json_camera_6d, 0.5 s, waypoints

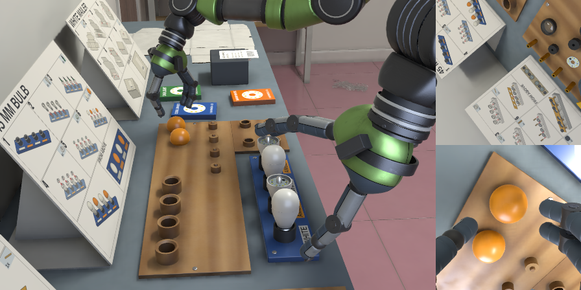R -106 -95 1308, 6 87 49, 76 -36 55, 56, tips 0 -37 146, 12 36 147, -12 36 147. L 84 48 627, -61 39 69, 27 92 -29, 126, tips 0 75 145, 12 -74 147, -12 -74 147. Base. Camera 581, -2 -89 -46
{"right": {"position": [-0.106, -0.095, 1.308], "rotation": [-0.650, -0.337, 0.681, 0.758, -0.356, 0.547], "gripper": 0.056, "thumb": [0.000, -0.037, 0.146], "index": [0.012, 0.036, 0.147], "middle": [-0.012, 0.036, 0.147]}, "left": {"position": [0.084, 0.048, 0.627], "rotation": [0.745, -0.007, 0.667, 0.266, 0.920, -0.288], "gripper": 0.126, "thumb": [0.000, 0.075, 0.145], "index": [0.012, -0.074, 0.147], "middle": [-0.012, -0.074, 0.147]}, "base": [0.000, 0.000, 0.000]}

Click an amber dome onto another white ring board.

{"right": {"position": [-0.103, -0.070, 1.320], "rotation": [-0.653, -0.334, 0.680, 0.755, -0.355, 0.551], "gripper": 0.055, "thumb": [0.000, -0.037, 0.146], "index": [0.012, 0.034, 0.147], "middle": [-0.012, 0.035, 0.147]}, "left": {"position": [0.084, 0.047, 0.627], "rotation": [0.745, -0.007, 0.667, 0.266, 0.920, -0.287], "gripper": 0.126, "thumb": [0.000, 0.075, 0.145], "index": [0.012, -0.074, 0.147], "middle": [-0.012, -0.074, 0.147]}, "base": [0.000, 0.000, 0.000]}
